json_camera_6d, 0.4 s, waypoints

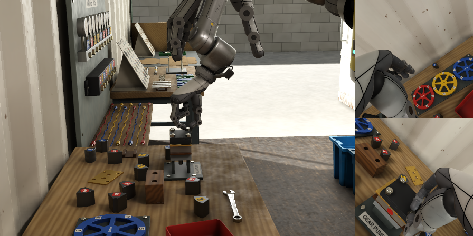R 27 28 1376, 3 97 25, -96 10 -26, 1, tips 17 38 124, 20 61 124, 7 49 68, -12 46 60. L 61 -104 727, 2 97 25, 100 -2 1, 104, tips 9 10 133, 25 -112 135, 6 -113 135, -11 -113 131. Base. Camera 1349, -2 -97 -25
{"right": {"position": [0.027, 0.028, 1.376], "rotation": [0.280, 0.236, -0.931, -0.960, 0.096, -0.265], "gripper": 0.001, "thumb": [0.017, 0.038, 0.124], "index": [0.020, 0.061, 0.124], "middle": [0.007, 0.049, 0.068], "ring": [-0.012, 0.046, 0.060]}, "left": {"position": [0.061, -0.104, 0.727], "rotation": [-0.018, -0.251, 0.968, 1.000, -0.025, 0.012], "gripper": 0.104, "thumb": [0.009, 0.010, 0.133], "index": [0.025, -0.112, 0.135], "middle": [0.006, -0.113, 0.135], "ring": [-0.011, -0.113, 0.131]}, "base": [0.000, 0.000, 0.000]}

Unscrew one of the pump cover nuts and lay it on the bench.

{"right": {"position": [0.028, 0.025, 1.375], "rotation": [-0.011, 0.248, -0.969, -1.000, 0.018, 0.016], "gripper": 0.011, "thumb": [0.016, 0.031, 0.123], "index": [0.019, 0.070, 0.124], "middle": [0.007, 0.048, 0.074], "ring": [-0.012, 0.044, 0.065]}, "left": {"position": [0.061, -0.104, 0.727], "rotation": [-0.018, -0.250, 0.968, 1.000, -0.025, 0.012], "gripper": 0.104, "thumb": [0.009, 0.010, 0.133], "index": [0.025, -0.112, 0.135], "middle": [0.006, -0.113, 0.135], "ring": [-0.011, -0.113, 0.131]}, "base": [0.000, 0.000, 0.000]}
